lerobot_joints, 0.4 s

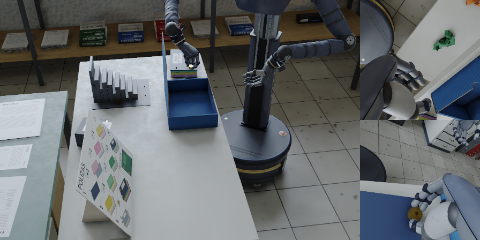R joints -17 59 -11 113 86 -64 -76, 299 -285 870, 0 -1 -100, 2 100 -1, 19, tips 14 27 124, 24 60 126, 7 62 125, -10 40 63, -21 39 57. L joints 8 42 -47 118 49 -52 157, 389 42 916, 33 -92 -21, 7 -20 98, 24, tips 15 -28 124, 21 -66 125, 4 -66 125, -12 -67 122, -28 -69 109. Torso joints 822. Base. Camera 2092 494 2046, -71 -34 -62, -42 91 -2
{"right_j1.pos": -17.5, "right_j2.pos": 58.5, "right_j3.pos": -11.4, "right_j4.pos": 112.7, "right_j5.pos": 85.7, "right_j6.pos": -63.5, "right_j7.pos": -75.9, "right_grip.pos": 20, "right_thumb_x.pos": 13.6, "right_thumb_y.pos": 27.2, "right_thumb_z.pos": 124.3, "right_index_x.pos": 24.2, "right_index_y.pos": 60.4, "right_index_z.pos": 125.5, "right_middle_x.pos": 6.5, "right_middle_y.pos": 61.7, "right_middle_z.pos": 125.0, "right_ring_x.pos": -9.8, "right_ring_y.pos": 40.4, "right_ring_z.pos": 62.7, "right_little_x.pos": -20.6, "right_little_y.pos": 38.8, "right_little_z.pos": 56.5, "left_j1.pos": 8.3, "left_j2.pos": 41.9, "left_j3.pos": -46.6, "left_j4.pos": 118.4, "left_j5.pos": 48.6, "left_j6.pos": -52.2, "left_j7.pos": 157.1, "left_grip.pos": 25, "left_thumb_x.pos": 15.3, "left_thumb_y.pos": -27.6, "left_thumb_z.pos": 123.9, "left_index_x.pos": 20.8, "left_index_y.pos": -66.4, "left_index_z.pos": 125.1, "left_middle_x.pos": 3.9, "left_middle_y.pos": -66.4, "left_middle_z.pos": 125.3, "left_ring_x.pos": -12.3, "left_ring_y.pos": -66.6, "left_ring_z.pos": 121.9, "left_little_x.pos": -27.9, "left_little_y.pos": -69.2, "left_little_z.pos": 108.7, "t1.pos": 821.6, "forward.pos": 0.0, "left.pos": 0.0, "turn_left.pos": 0.0}

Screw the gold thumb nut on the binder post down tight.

{"right_j1.pos": -34.5, "right_j2.pos": 53.3, "right_j3.pos": 0.7, "right_j4.pos": 121.2, "right_j5.pos": 67.3, "right_j6.pos": -47.4, "right_j7.pos": -42.7, "right_grip.pos": 3, "right_thumb_x.pos": 17.6, "right_thumb_y.pos": 41.2, "right_thumb_z.pos": 120.4, "right_index_x.pos": 22.3, "right_index_y.pos": 52.3, "right_index_z.pos": 122.6, "right_middle_x.pos": 5.9, "right_middle_y.pos": 55.2, "right_middle_z.pos": 122.5, "right_ring_x.pos": -9.8, "right_ring_y.pos": 40.4, "right_ring_z.pos": 58.7, "right_little_x.pos": -20.7, "right_little_y.pos": 39.6, "right_little_z.pos": 52.5, "left_j1.pos": 8.2, "left_j2.pos": 41.9, "left_j3.pos": -46.7, "left_j4.pos": 118.3, "left_j5.pos": 48.5, "left_j6.pos": -52.1, "left_j7.pos": 157.1, "left_grip.pos": 25, "left_thumb_x.pos": 15.4, "left_thumb_y.pos": -27.4, "left_thumb_z.pos": 124.0, "left_index_x.pos": 20.7, "left_index_y.pos": -66.5, "left_index_z.pos": 125.1, "left_middle_x.pos": 3.9, "left_middle_y.pos": -66.4, "left_middle_z.pos": 125.3, "left_ring_x.pos": -12.2, "left_ring_y.pos": -66.6, "left_ring_z.pos": 121.8, "left_little_x.pos": -28.0, "left_little_y.pos": -69.2, "left_little_z.pos": 108.7, "t1.pos": 822.4, "forward.pos": 0.0, "left.pos": -0.1, "turn_left.pos": 0.0}
